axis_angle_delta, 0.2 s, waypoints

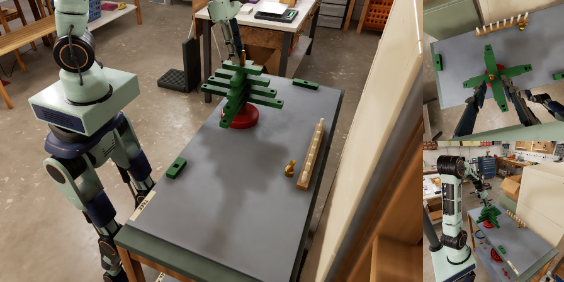R 414 298 259, 32 0 -95, 0 -100 0, 41. Base. Camera 745 -622 707, -32 70 -64, 91 41 -1

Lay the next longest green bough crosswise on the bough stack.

position: -2.0 2.8 0.9; rotation: -0.14 -0.86 -0.49 2.1
base: 0.0 0.0 0.0
